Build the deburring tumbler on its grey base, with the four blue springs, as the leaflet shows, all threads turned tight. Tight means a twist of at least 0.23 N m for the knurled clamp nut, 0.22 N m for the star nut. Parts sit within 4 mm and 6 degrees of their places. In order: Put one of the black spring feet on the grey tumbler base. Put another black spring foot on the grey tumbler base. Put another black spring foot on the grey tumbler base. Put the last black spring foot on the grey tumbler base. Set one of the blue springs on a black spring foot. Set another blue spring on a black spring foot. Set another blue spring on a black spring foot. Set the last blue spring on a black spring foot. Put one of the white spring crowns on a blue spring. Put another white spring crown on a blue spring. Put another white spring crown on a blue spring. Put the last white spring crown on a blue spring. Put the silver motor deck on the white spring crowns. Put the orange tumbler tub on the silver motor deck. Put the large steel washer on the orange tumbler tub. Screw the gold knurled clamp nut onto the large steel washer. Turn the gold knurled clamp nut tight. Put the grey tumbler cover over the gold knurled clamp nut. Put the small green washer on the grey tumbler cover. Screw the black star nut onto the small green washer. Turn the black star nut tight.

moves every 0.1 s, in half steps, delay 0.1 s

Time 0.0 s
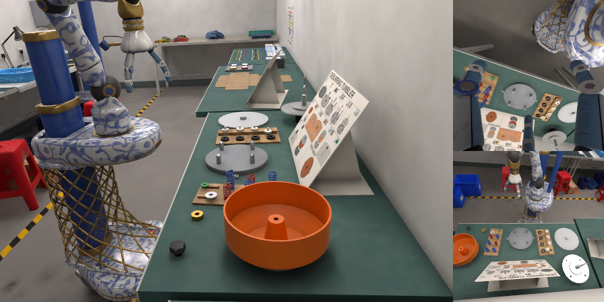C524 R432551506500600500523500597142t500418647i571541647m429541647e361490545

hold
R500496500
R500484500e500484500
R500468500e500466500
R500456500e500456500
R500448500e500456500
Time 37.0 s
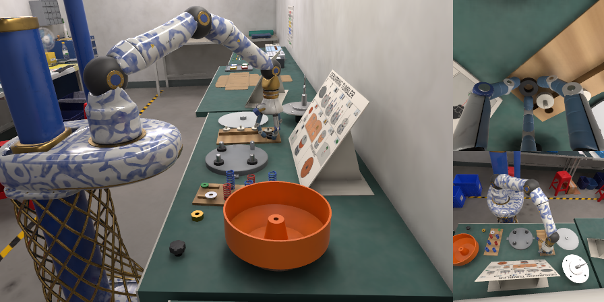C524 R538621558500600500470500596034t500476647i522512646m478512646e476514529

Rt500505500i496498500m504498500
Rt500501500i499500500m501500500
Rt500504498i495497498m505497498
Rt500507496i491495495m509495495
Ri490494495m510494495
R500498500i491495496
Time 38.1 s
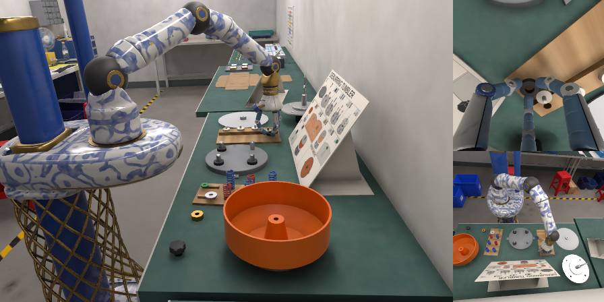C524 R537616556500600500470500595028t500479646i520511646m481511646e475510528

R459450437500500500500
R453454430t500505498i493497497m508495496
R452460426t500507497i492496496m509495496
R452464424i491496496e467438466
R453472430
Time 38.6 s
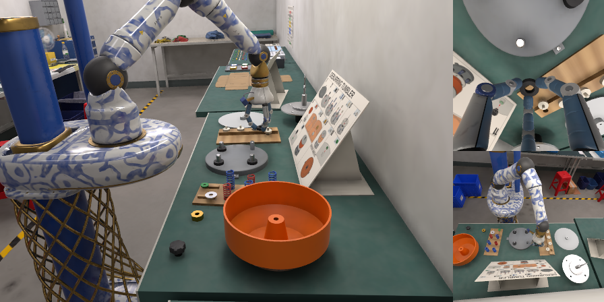C524 R525604539501600500470500596028t500479646i519511646m480511646e467490519

R459480441
R470490455
R482500471
R491506484
hold
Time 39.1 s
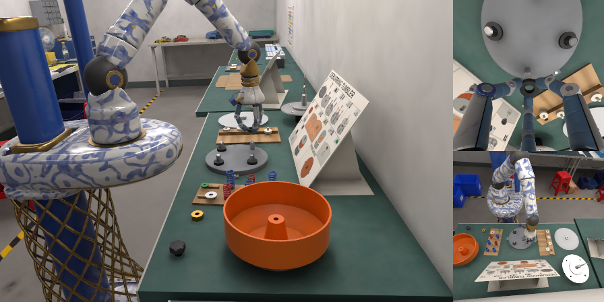C524 R517601526501600500470500595028t500479646i519511646m480511646e461480512

hold
hold
R500514498
R501530496
R501536496
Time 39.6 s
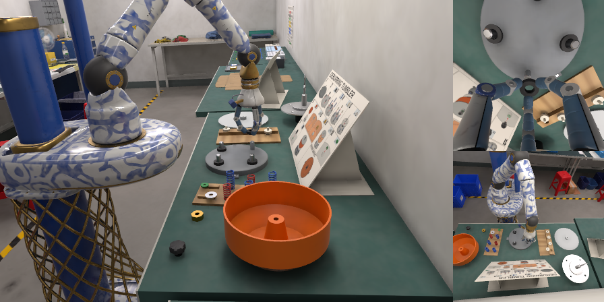C524 R517604526500600500470500596028t500479646i519511646m480511646e462481512

R501532496
R502524498
R500520498
R500522500
R500526500
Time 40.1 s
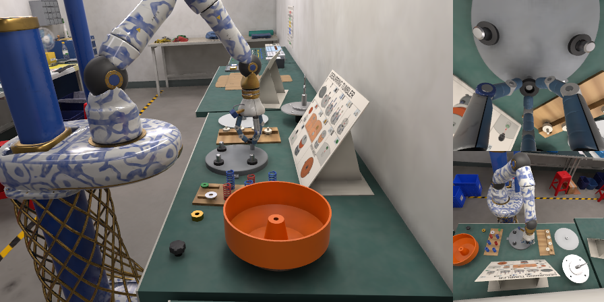C524 R517612525500600500470500595028t500479646i519511646m480511646e467485513

R500528500
R500526500
R500520500
R500510500
hold
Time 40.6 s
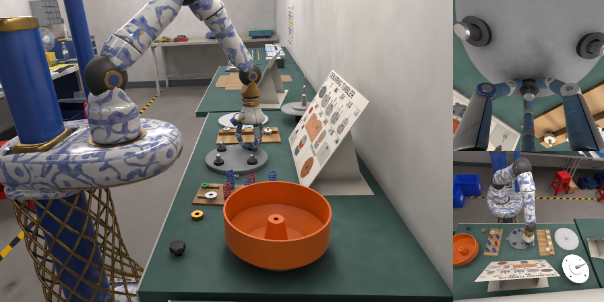C524 R517618525500600500471500596027t500479646i519511646m480511646e470489514

hold
R500502500500496500500t500503499i496498498m505498498
R500500498500494500500t500499500i499500500m501500500
R500498498i501500500m499501500
R500492500t500498500i501501500m499501500e491498506
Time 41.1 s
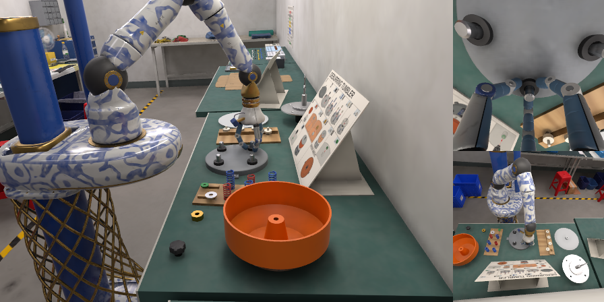C524 R517618525500600500468500595029t500478646i520511646m480511646e470489514

R498476500t500498500i502501500m498501500
R498458500t500497500i502502500m498501500
R500438498t500496500i503502500m497502500
R498424490t500496500
R488426464
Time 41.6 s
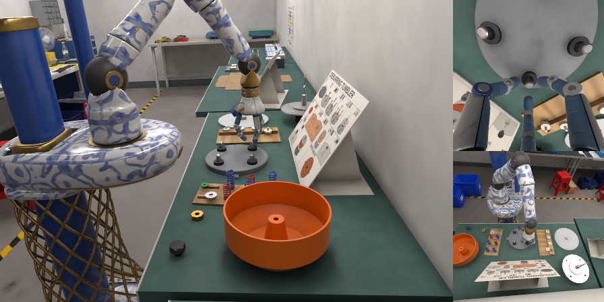C524 R517607525501600500468500595037t500474646i523513646m477513646e465484513

R478440433t500498500
R472460412500502502500i501500500
R468478402
R467492401e485474456
R467500399498502500500
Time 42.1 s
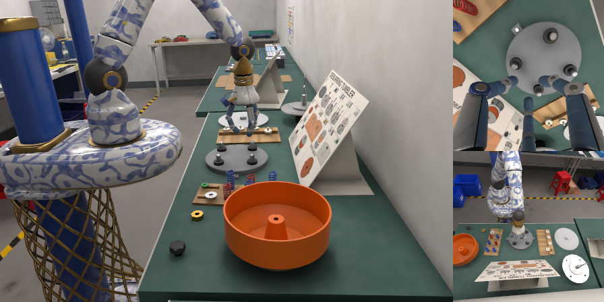C524 R510595504500600501469500595041t500471646i524514646m476514646e457471499

R467506401
R467512401
R467516401
R468518404
R473520420498502500500
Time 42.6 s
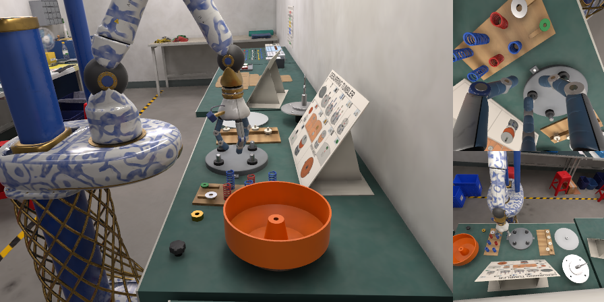C524 R501598476501600500470500595041t500471646i525514646m476514646e456467486

R479520439
R486520460
R491516475e515508495
R496508489
R500502498
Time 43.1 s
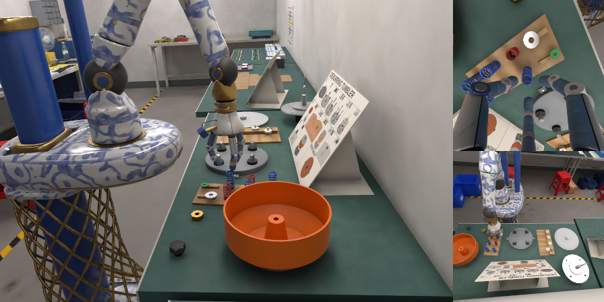C524 R497603464500600500470500596041t500471646i525514646m476514646e460469479

hold
hold
R502516500m501500500
R504532497t500504499i495498499m505497499
R504534497t500501500i499500500m501499500
R500526498t500501500i498499500m502499500
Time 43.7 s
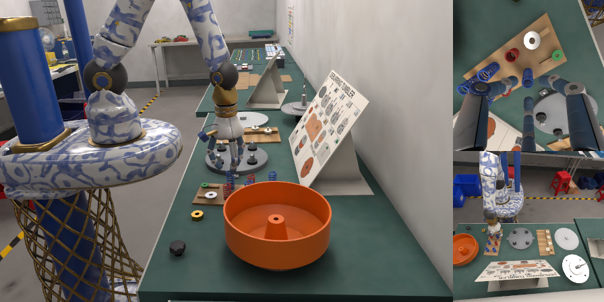C524 R497607463500600500470501596039t500472646i524514646m477514646e464471478

R498516500500500500500t500504499i495497498m505497498
R500508500t500500501i500500501m501500500
R500504500t500503499i496498499m504498499
Rt500499501i502501502m497502502
Ri502501501
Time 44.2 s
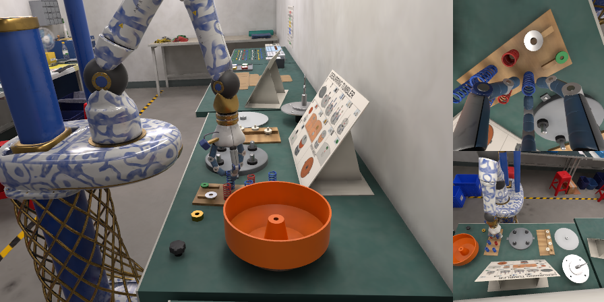C524 R497611463500600500470500595032t500475646i521512646m480511645e467473477

Rm497502501
Rt500502500i498499500m502499500
Rt500505500i496497500m505497500
Rt500505500m504497500
Rt500505500i496497500m504497500
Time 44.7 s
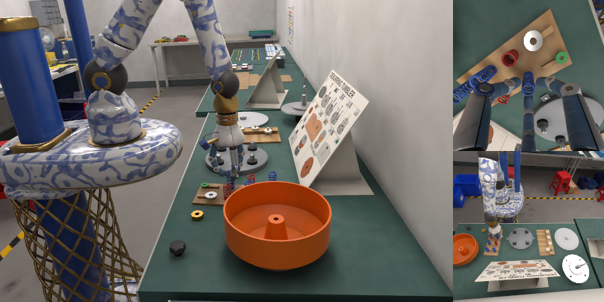C524 R497611463500600500470500596028t500478647i519511647m481511647e467473477

Rt500505500i495498500m505497500
Rt500505500i495498500
Rt500503500i495498500m505497500
Rt500503499i496497498m504498498
Rt500506497i492495495m508495495
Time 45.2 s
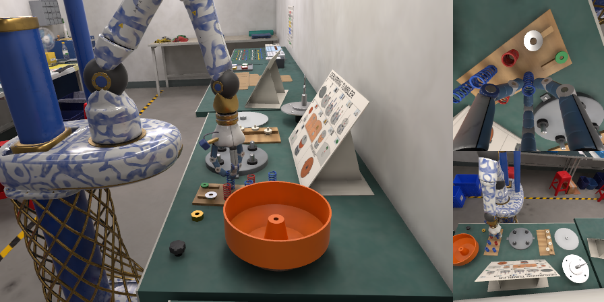C524 R497611463500600500470500596020t500482647i516509648m485509648e467473477

Rt500509495i489493493m512493493
Ri489494494m511494494
R500492500
R500482500
R500468500
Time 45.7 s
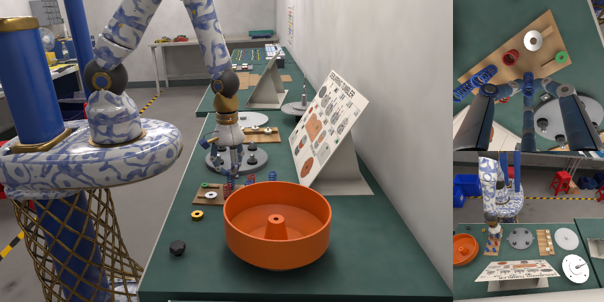C524 R497610463500600500470500596018t500483646i515508646m485508647e467473477

R501456506
R512452536
R523454571
R529462592
R532470598
